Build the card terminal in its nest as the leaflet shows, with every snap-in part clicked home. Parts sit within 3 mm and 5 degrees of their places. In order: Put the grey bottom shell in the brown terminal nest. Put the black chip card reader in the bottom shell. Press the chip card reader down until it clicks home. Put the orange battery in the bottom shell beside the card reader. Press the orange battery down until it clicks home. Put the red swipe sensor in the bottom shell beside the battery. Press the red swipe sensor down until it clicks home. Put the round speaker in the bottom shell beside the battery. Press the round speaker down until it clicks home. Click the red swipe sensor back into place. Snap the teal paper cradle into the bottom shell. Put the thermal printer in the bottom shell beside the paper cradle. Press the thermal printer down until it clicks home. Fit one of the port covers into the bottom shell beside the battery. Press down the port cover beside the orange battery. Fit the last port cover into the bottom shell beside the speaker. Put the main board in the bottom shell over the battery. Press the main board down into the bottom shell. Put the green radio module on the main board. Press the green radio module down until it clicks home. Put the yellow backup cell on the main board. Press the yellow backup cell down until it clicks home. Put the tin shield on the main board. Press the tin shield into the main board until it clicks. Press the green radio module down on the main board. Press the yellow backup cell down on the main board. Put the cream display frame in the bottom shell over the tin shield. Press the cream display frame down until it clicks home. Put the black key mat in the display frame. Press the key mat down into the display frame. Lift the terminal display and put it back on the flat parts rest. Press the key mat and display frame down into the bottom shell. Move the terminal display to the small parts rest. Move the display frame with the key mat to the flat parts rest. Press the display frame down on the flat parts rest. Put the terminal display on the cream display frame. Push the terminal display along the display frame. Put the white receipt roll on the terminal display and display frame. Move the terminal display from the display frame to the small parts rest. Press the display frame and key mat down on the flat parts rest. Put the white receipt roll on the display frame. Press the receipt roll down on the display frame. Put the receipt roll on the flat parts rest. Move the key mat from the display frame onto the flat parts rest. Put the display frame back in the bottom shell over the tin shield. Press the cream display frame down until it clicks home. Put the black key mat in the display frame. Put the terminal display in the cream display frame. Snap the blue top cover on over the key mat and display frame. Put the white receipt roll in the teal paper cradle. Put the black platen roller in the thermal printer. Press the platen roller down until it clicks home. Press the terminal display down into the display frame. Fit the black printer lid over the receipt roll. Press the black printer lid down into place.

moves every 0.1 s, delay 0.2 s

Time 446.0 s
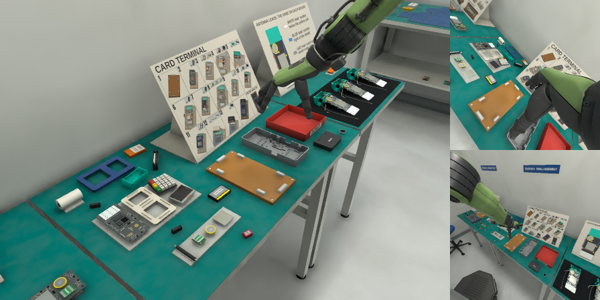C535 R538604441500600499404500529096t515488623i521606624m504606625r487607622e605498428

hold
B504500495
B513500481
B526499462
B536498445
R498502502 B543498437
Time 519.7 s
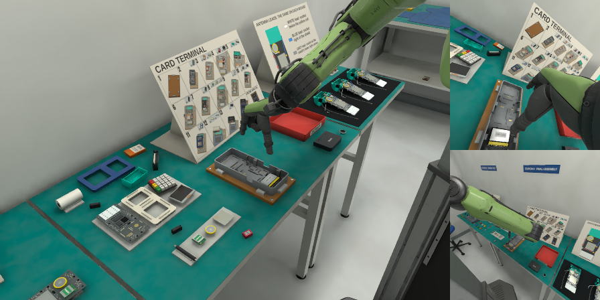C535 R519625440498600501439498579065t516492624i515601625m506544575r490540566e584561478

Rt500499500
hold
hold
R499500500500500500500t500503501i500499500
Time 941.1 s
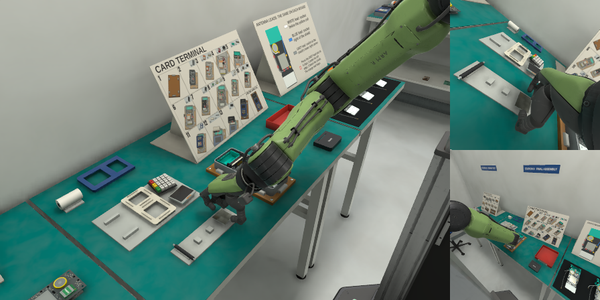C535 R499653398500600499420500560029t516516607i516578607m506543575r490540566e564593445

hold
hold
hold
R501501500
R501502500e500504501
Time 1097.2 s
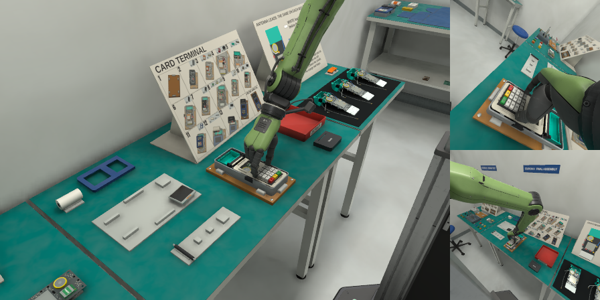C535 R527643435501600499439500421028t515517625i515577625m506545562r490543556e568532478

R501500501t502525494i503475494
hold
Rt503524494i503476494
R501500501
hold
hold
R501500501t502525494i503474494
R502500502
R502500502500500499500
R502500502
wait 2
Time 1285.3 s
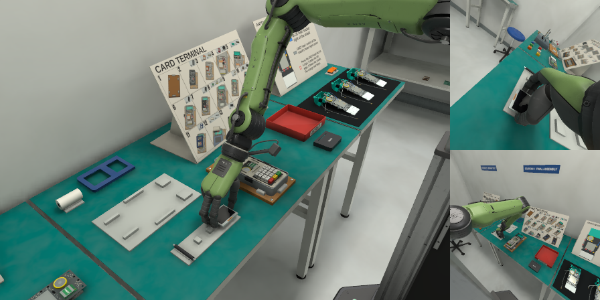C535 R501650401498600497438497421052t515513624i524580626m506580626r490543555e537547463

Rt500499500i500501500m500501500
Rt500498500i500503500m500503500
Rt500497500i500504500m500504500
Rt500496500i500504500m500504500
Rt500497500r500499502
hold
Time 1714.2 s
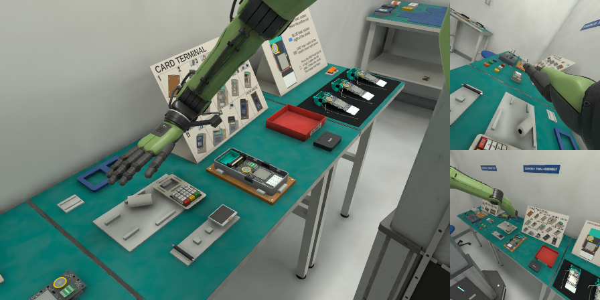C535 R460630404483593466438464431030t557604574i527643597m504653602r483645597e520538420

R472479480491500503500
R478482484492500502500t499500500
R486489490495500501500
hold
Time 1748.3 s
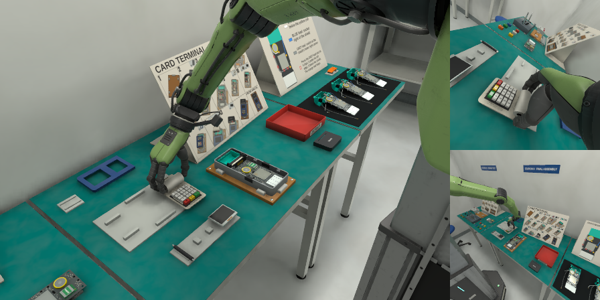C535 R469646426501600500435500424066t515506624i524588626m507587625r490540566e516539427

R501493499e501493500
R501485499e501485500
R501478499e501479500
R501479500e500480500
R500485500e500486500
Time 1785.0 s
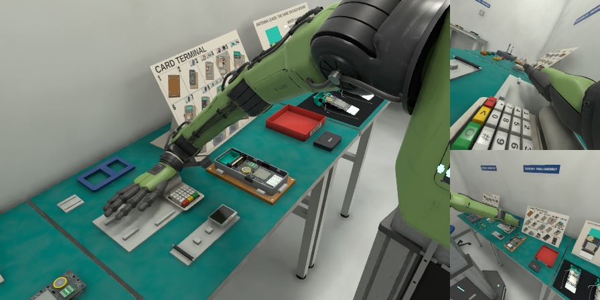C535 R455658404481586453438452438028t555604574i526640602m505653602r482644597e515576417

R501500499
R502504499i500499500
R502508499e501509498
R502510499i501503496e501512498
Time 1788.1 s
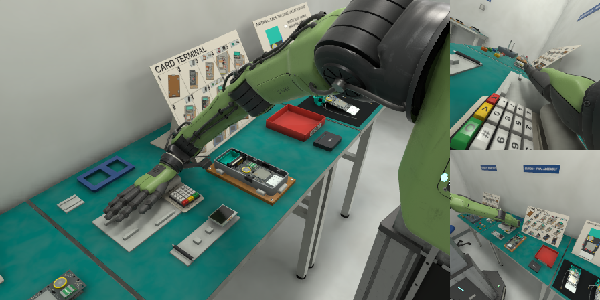C535 R455660405482588457437456436028t555604574i526641601m505653602r482644597e515577418

hold
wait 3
Ri500499500
Ri500503496
hold
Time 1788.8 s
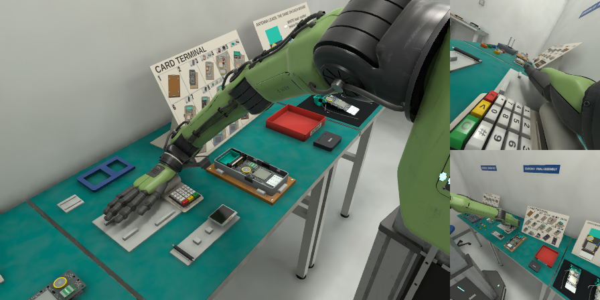C535 R455661405482590459436458436028t555604574i526641601m505653602r482644597e515576418

R503497494
R503493494e502507491
R503490494e502504492
hold
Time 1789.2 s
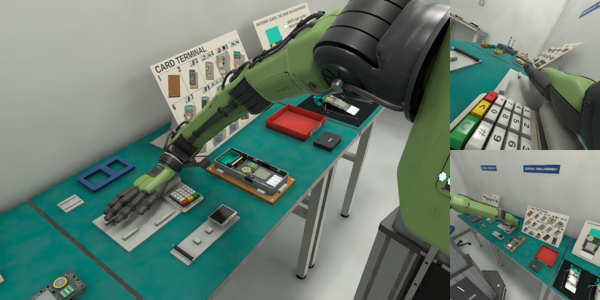C535 R455661405482589459436458436028t555604574i526641601m505653602r482644597e515576418

Ri500499500
Ri501503496
hold
hold
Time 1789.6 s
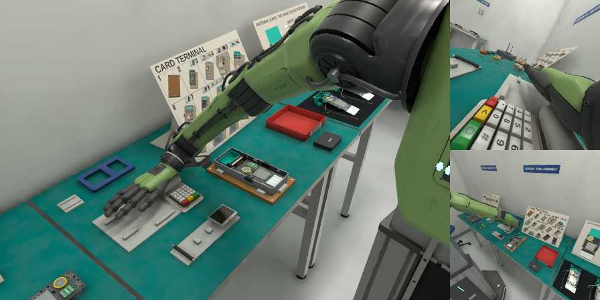C535 R455658404480586453438452438028t555604574i526640601m505653602r482644597e515577417

hold
R501498499
R501495499i500499500e500496499
R500493499i500503496
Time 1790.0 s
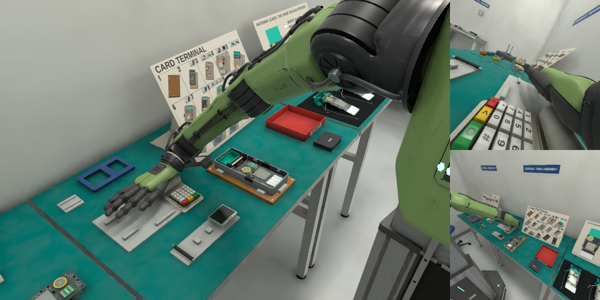C535 R455658404480586453438451438028t555604574i527641600m505653602r482644597e515577416

hold
hold
hold
Ri500499500
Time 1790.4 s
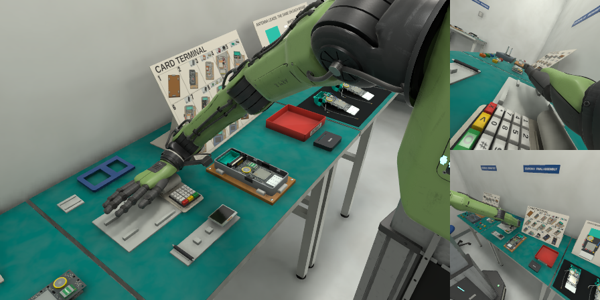C535 R455656403480585452438451439028t555604574i526640601m505653602r482644597e515575416

Ri500503497
hold
hold
Ri500500499
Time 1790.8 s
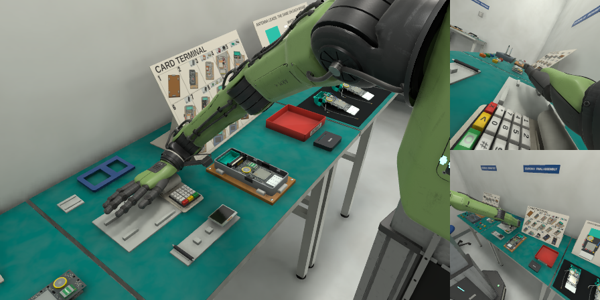C535 R455656403480585452438451439027t555604574i526639602m505653602r482644597e515575416

Ri500500499
Ri500500499
R501499500i501503496
R501495500e500495500
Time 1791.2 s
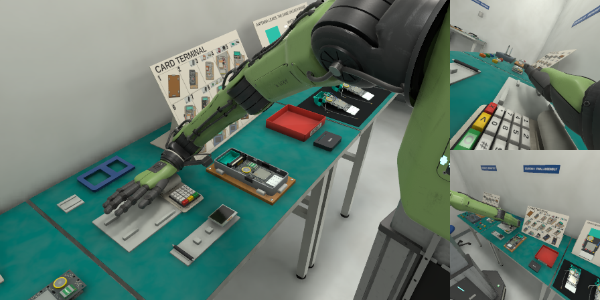C535 R455656403480585452438451439028t555604574i526640601m505653602r482644597e515575416

R500488500e500488500
R500480500e500481500
R501474499i500503496e499476501
R501470499e499474501
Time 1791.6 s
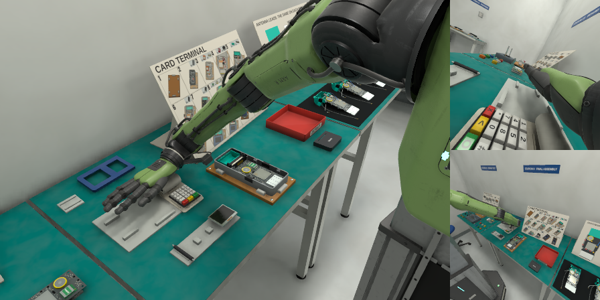C535 R455654404480585452438451439028t555604574i527640601m505653602r482644597e515573416

R501472499e499475501
R501473499e499476501
R501476499e500477500
R501475499e500477500
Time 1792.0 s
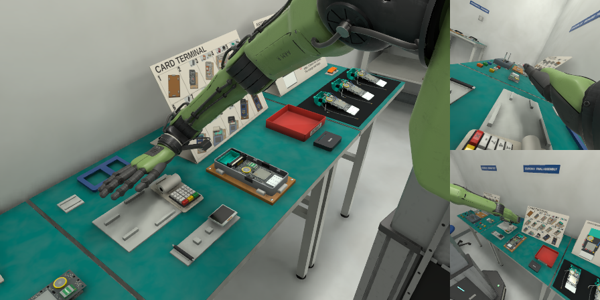C535 R455643404480585451439450438028t555604574i526640601m505653602r482644597e515562417

R501476499e500477500
R501480499e501479499
R501488499
hold
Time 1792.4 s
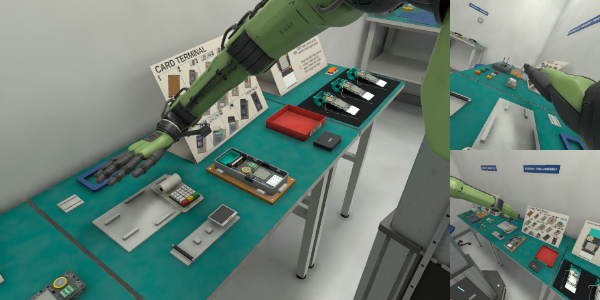C535 R455633404480585451439451438028t555604574i526641601m505653602r482644597e515553417

hold
hold
hold
R500499500
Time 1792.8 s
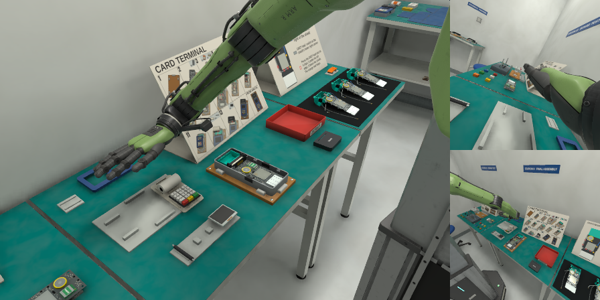C535 R455630403480585452438451439028t555604574i526641601m505653602r482644597e515549416

hold
Ri500499500
Ri500503496
hold
hold
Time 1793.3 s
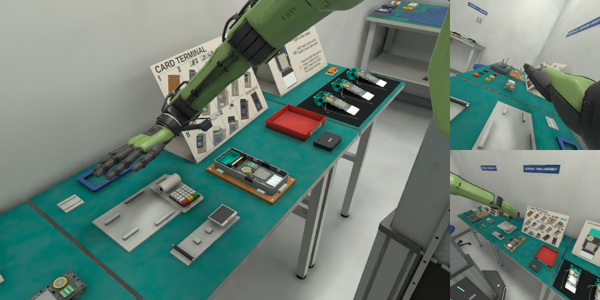C535 R455630403480585452438451439028t555604574i526640602m505653602r482644597e515549416

R500498500
R500495500e500495500
R501492500e500492500
R501493499i500499500
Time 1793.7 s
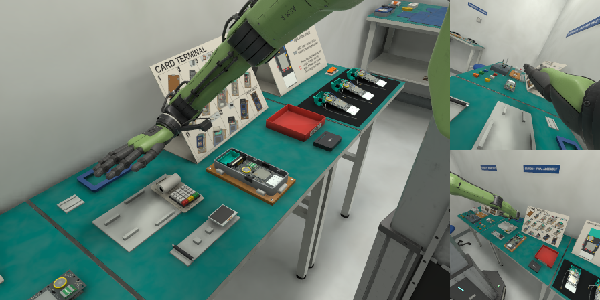C535 R455630404480585452438451439028t555604574i526641601m505653602r482644597e515549416

Ri501503496
hold
hold
Ri500503497
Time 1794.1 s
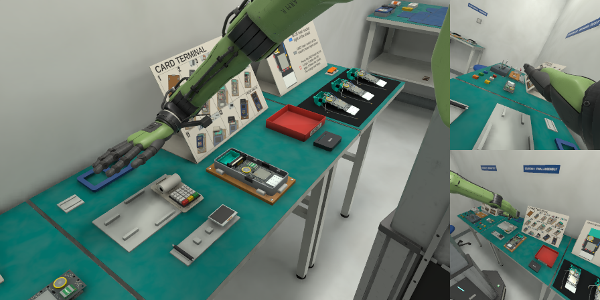C535 R455628403480585452438451439027t555604574i526639602m505653602r482644597e515547416

Rt511492504i500498502m500498502r500499502
Rt523467521i499486513m501487512r501478516
Rt514438538i498475520m501473519r504426518
Rt478416545i498475518m501461519r507403482
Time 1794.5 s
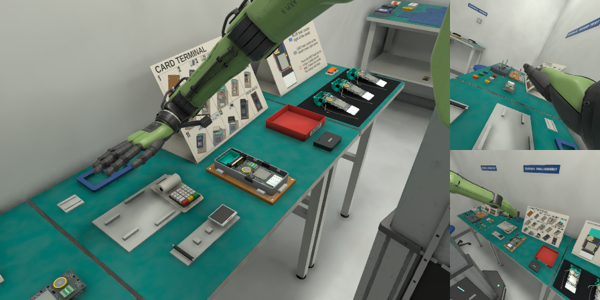C535 R455628404480585452438451439030t558602575i527641600m505653602r482644598e515547416

Rt441417528i498482510m501471511r506428453
Rt451446511i499488506m501482504r504473455
Rt469473498r501496479
Rr500500493
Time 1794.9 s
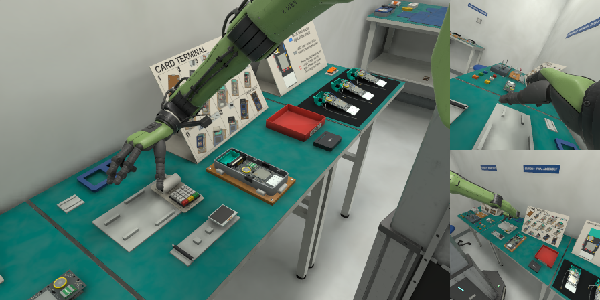C535 R455628404480585452438451439083t547515625i524612622m506614625r489544588e515547416

Rt494499500i500497501m500496500
R502501504503500499500i500497501m500496500
R504502509506500498500t498505501i500494501m500496500
R506504514510500496500t499502501i500497501m500500499
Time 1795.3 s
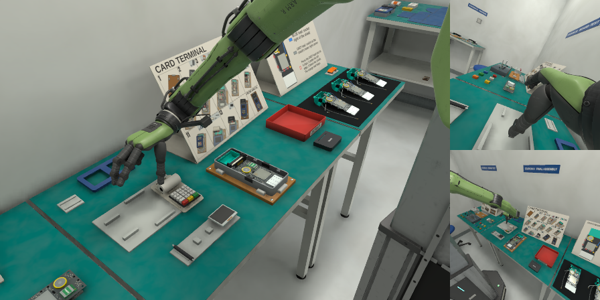C535 R455628404480585452438451439096t517489623i524606624m506606626r490540567e515547416

R508505518513500495500t500506502i500496501m500498500r500500499
R509505519514499494500t500502500i500497500m500497500
R510505518514499494500t500503499i500496499m500494500
R510506518514498494500t500502499i500498499m500495500
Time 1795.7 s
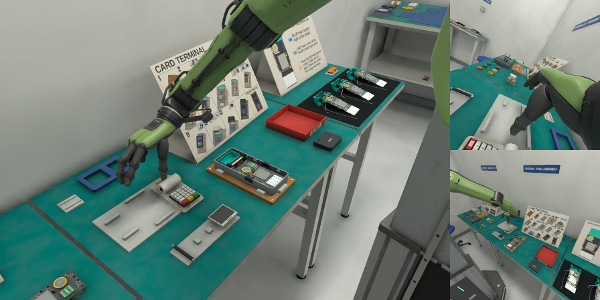C535 R457630410484592463437462433093t515494625i524600626m506603625r490540566e516542420

R511505519514498494500t500504500i500496500m500495500
R512504518514497494500t500506500i500494500m500495500
R513504517513497494500m500495500
R511504513511498495500t500502500i500499500m500498500
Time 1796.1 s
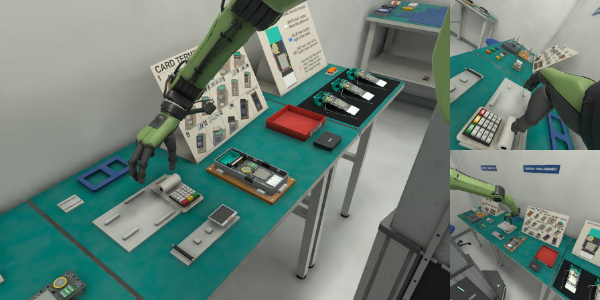C535 R462632418492598482436482426083t515498624i523595625m506596625r490540566e516533424

R508502509508498497500t500508500i500496500m500495500r500500499
R505501504t500501500i500499500m500498500r500500501
Rr500500501
hold
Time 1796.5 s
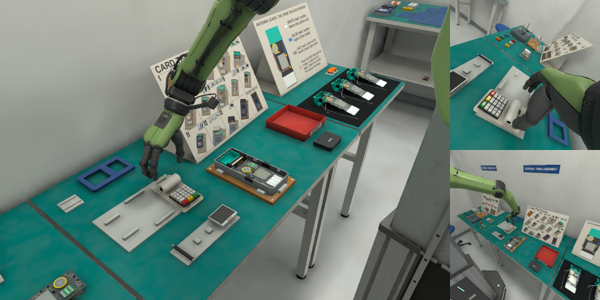C535 R467634425499600498438498422072t515504624i523590625m506591625r490540565e514527427

R500499500i500501500
R500500500
R500504500e499504500
R500512500e499511500
R500518500e499517500
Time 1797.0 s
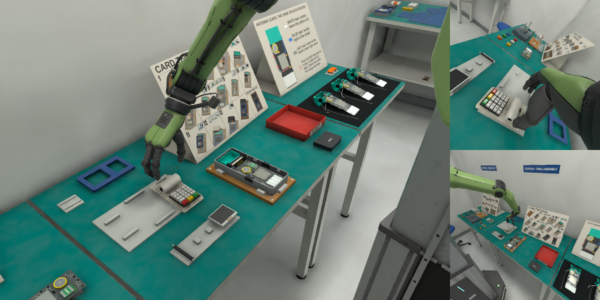C535 R467634426499600499438499422071t515504624i523590625m506590625r490540566e514527427

R499517500e499516500
R499510500
hold
hold
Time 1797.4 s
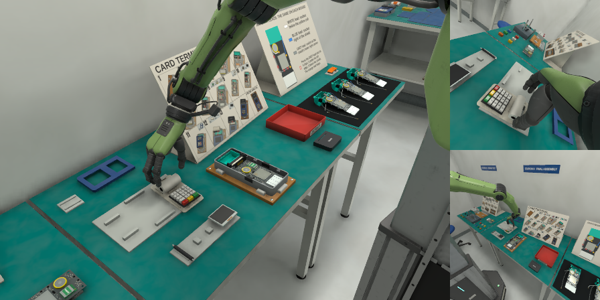C535 R467640426499600499438499422071t515504624i523590625m506590625r490540566e514533427

R501500499500500499500
hold
hold
hold
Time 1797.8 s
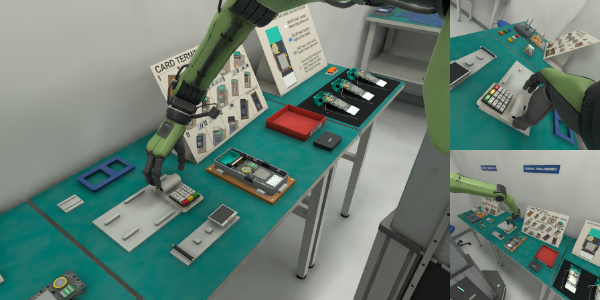C535 R467641425499600499438499422071t515504624i523590625m506590625r490540566e514534427

hold
hold
hold
hold
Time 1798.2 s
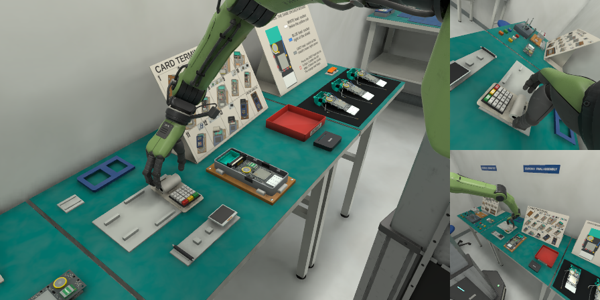C535 R467641425500600499438499422071t515504624i523590625m506590625r490540566e514534427

R500500501
R499499501
hold
hold
R500500500
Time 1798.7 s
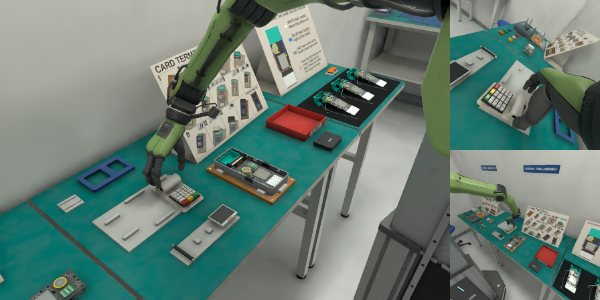C535 R467641426500600499438499422071t515504624i523590625m506590625r490540566e514534427

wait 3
R501501500
R500502500
R500503500500500500500
R500503500
R500504500
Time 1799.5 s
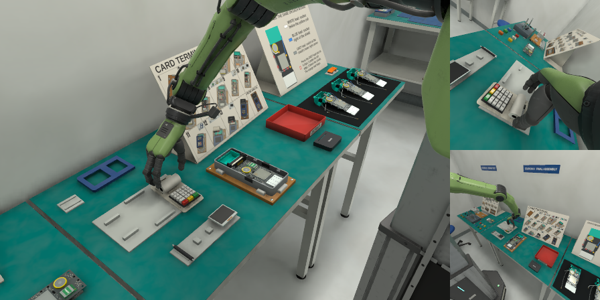C535 R467641426500600499438499422071t515504624i523590625m506590625r490540566e514534427

R500505499500500500500
R500505500
R500504500
R500505500
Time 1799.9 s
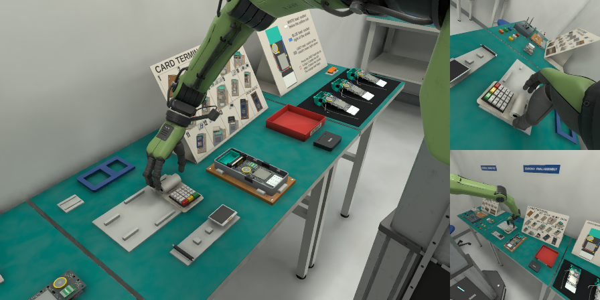C535 R467643426500600499438499422071t515504624i523590625m506590625r490540566e514536427

R500505500
R500505500
R500504500
R500504499
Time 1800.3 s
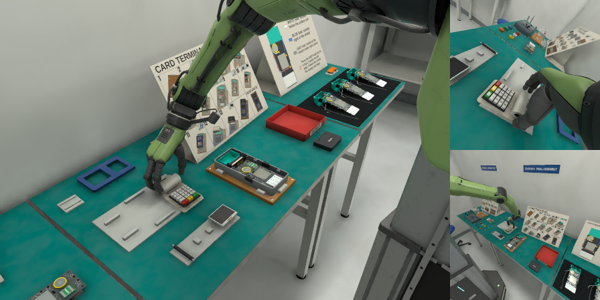C535 R467645426500600499438499422071t515504624i523590625m506590625r490540566e514538427

R500503499
R500503500
R500502500
R500502500
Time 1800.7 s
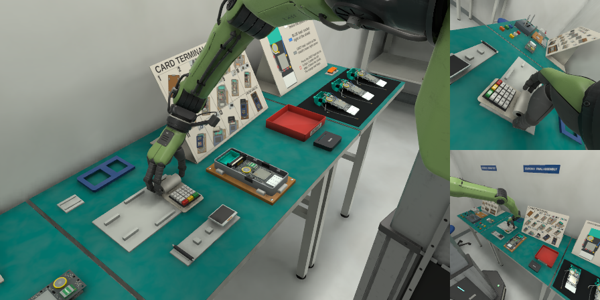C535 R467646426500600499438499422071t515504624i523590625m506590625r490540566e514539427

hold
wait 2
Rt500509500i500491500m500492500
Rt500502500i500499500m500499500
Rt500508500i500497500m500497500r500500499
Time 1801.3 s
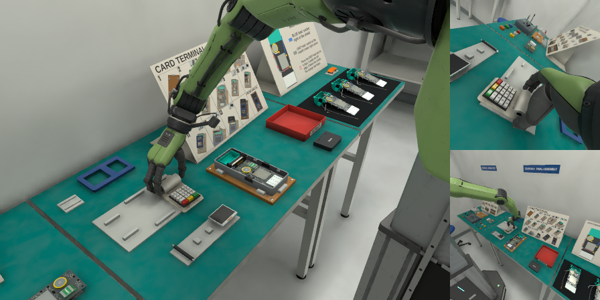C535 R467647426499600500437499422071t515504624i523590625m506590625r490540566e514540427

Rt500504500i500495500m500495500r501500500
Ri500495500m500495500r501500500
Rt500504500i500495500m500495500r500500501
Rt500501500i500499500m500499500r499500500
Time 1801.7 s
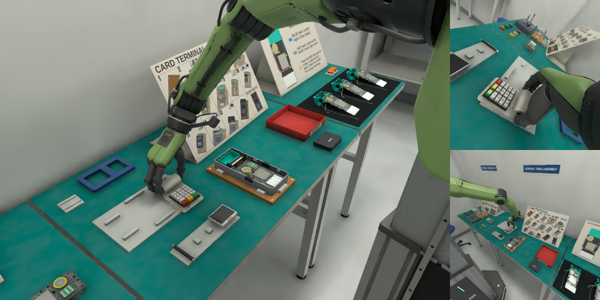C535 R467647426499600500437499422058t515511624i523584625m506585625r490540566e514540427

Rt500508500i500496500m500497500r499500498
Rt501515499i500493500m500494499r500500497
Rt501517497i499492499m500492498r500500497
Ri499492499r500500497
Rt501517497i499490499m500490498r500500497
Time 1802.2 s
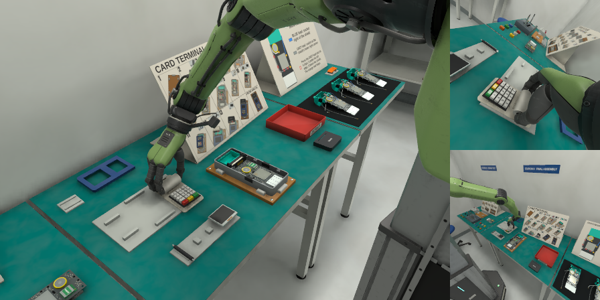C535 R467647426499600500437499422053t515513625i524581626m506581625r490540564e514540427

Rr500500497
Rt501518498m500491499r500501497
hold
Rr500501497
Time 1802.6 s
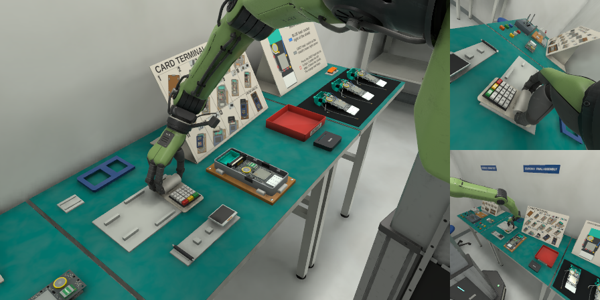C535 R467647426499600500437499422052t515513624i523581625m506580625r490540561e514540427

hold
R500498500
R500493500r500501499e500493500
R500487500e500487500
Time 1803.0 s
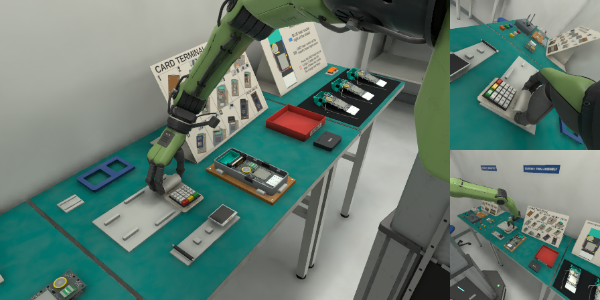C535 R467647426499600500437499422052t515513624i524581625m506580625r490542557e514540427

R501485499e501485500
R501491499
hold
hold
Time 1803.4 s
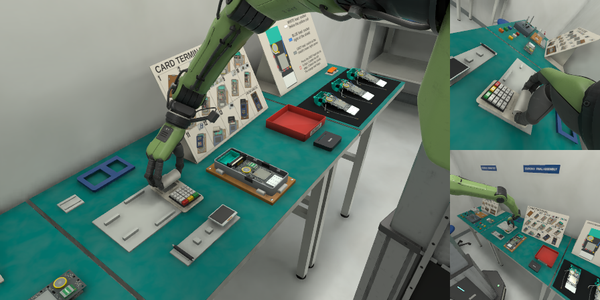C535 R467643426500600499438499422052t515513624i524580625m506580625r490543556e514536427

hold
hold
R494497494
R487496487
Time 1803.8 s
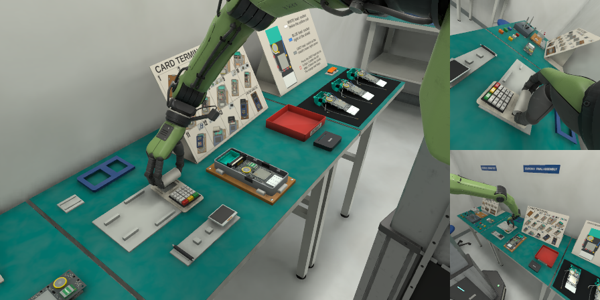C535 R467642426500600499438499422052t515513624i524580625m506580625r490543556e514535427

R478493478
R473492472
R472490469
R474489468
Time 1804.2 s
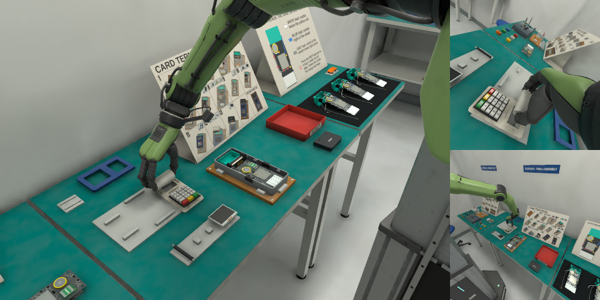C535 R462641421500600499438499422052t515513624i524580625m506580625r490543556e511534426

R476488468
R477487468
R479487467
R480487466
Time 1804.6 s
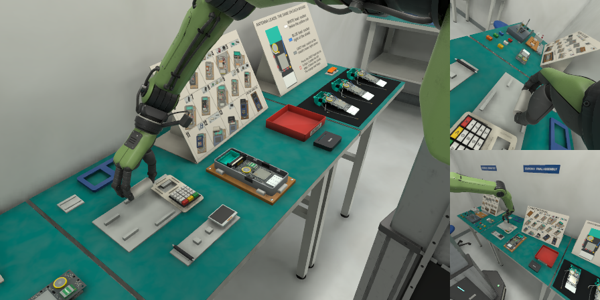C535 R451637408500600499438500422052t515513624i524580625m506580625r490543556e503529424

R485489472
R490492480500499501500
R495496489
hold
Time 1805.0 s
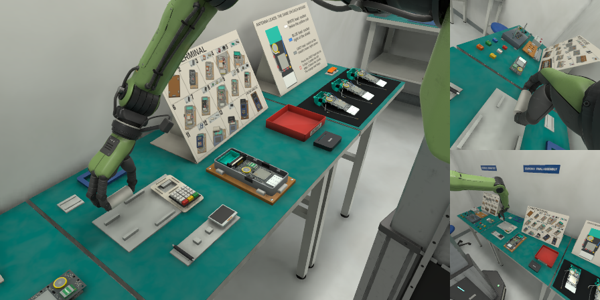C535 R443632395500600500438500422052t515513624i524580625m506580625r490543556e496524421

hold
hold
hold
hold
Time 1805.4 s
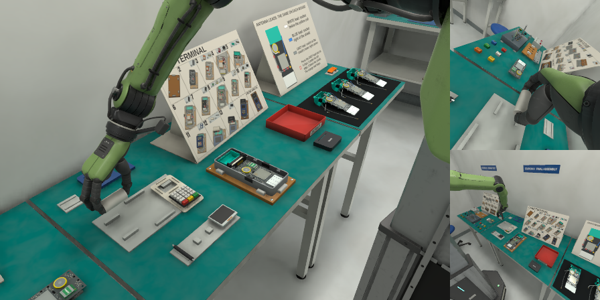C535 R442631392499600500438499421052t515513624i524580625m506580625r490543556e495524421

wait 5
R500504500e499503500
R500512500e499511500
R500520500e500520500
R500526500e502525501
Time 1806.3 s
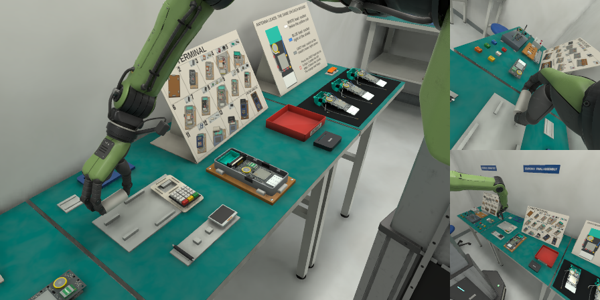C535 R442632392499600500438499421052t515513624i524580625m506580625r490543556e495524421

R499528500e503527501
R499527499e502525501
R499523499e498522499
R499515499e496514498
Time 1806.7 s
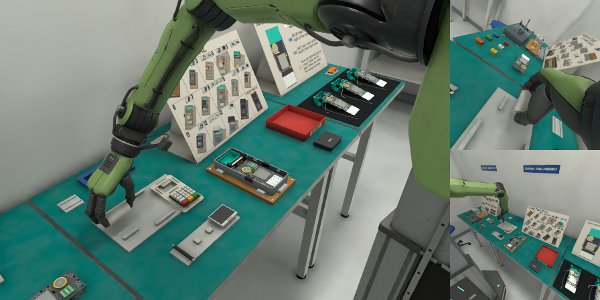C535 R442642392498600500438499422052t515513624i524580625m506580625r490543556e496534421

hold
R500500500
hold
hold
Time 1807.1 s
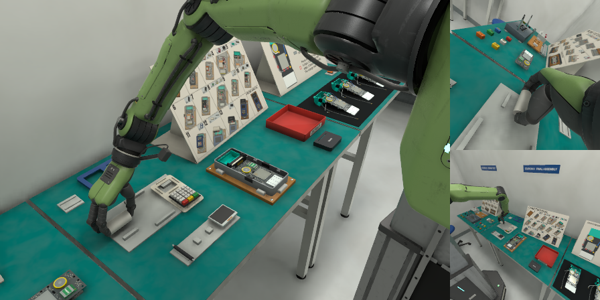C535 R442647392499600500438499421052t515513624i524580625m506580625r490543556e495540421

hold
hold
R500501500
R500502500
